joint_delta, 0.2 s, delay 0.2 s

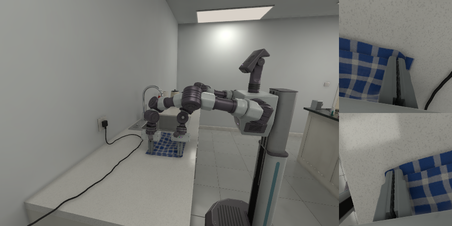R joints 105 -19 -115 72 -42 20 -80, 474 254 914, 0 37 -93, 100 2 0, 2. L joints 106 16 -132 56 -68 29 42, 648 257 917, 2 6 -100, 100 3 2, 2. Torso joints 692. Camera 367 1038 1387, 20 -94 -26, -98 -21 1

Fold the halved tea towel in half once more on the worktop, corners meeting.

R500500500500500500500498 L502502501501499503498498
